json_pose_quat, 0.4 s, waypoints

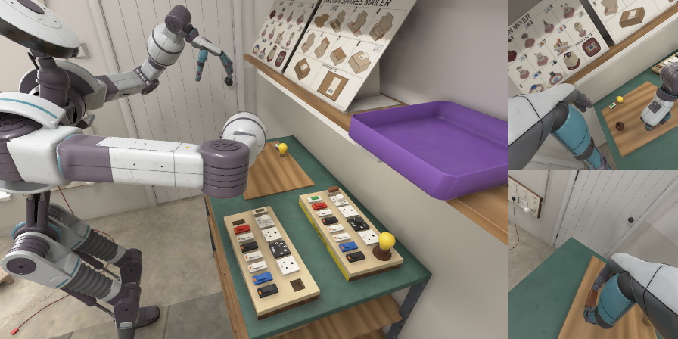R 655 150 80, 1 0 -100, 3 100 0, 20, tips 21 28 153, 23 84 155, 9 54 82. L 610 331 412, 0 -1 -100, -100 0 0, 119, tips 22 14 152, 30 -130 154, 6 -130 154. Base. Camera 431 -898 727, 23 80 -55, 96 -29 -2
{"right": {"position": [0.655, 0.150, 0.080], "rotation": [0.005, 0.013, 1.000, 0.000], "gripper": 0.020, "thumb": [0.021, 0.028, 0.153], "index": [0.023, 0.084, 0.155], "middle": [0.009, 0.054, 0.082]}, "left": {"position": [0.610, 0.331, 0.412], "rotation": [0.002, 0.707, -0.708, 0.002], "gripper": 0.119, "thumb": [0.022, 0.014, 0.152], "index": [0.030, -0.130, 0.154], "middle": [0.006, -0.130, 0.154]}, "base": [0.000, 0.000, 0.000]}

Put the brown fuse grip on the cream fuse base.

{"right": {"position": [0.655, 0.036, 0.121], "rotation": [0.005, 0.256, 0.967, -0.001], "gripper": 0.006, "thumb": [0.023, 0.048, 0.149], "index": [0.026, 0.065, 0.150], "middle": [0.009, 0.056, 0.079]}, "left": {"position": [0.610, 0.330, 0.412], "rotation": [0.001, 0.707, -0.707, 0.001]}}
